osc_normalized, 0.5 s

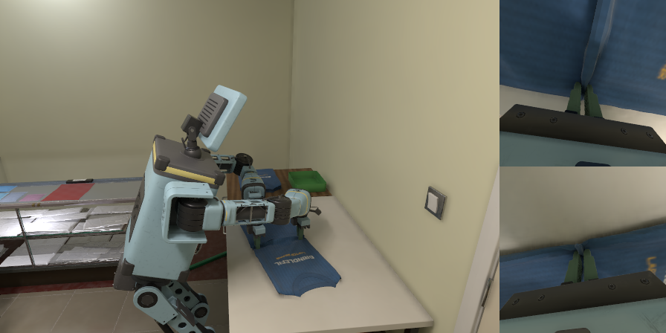R 581 18 17, 1 1 -100, 1 -100 -1, 6. L 358 12 16, 0 -1 -100, 0 -100 1, 8. Base. Camera -32 -1194 875, 27 90 -34, 96 -29 -1

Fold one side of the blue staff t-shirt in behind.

[0.005, 0.001, 0.071, 0.000, 0.000, 0.000, 0.92, -0.001, 0.001, 0.069, 0.000, 0.000, 0.000, 0.91, 0.000, 0.000, 0.000]
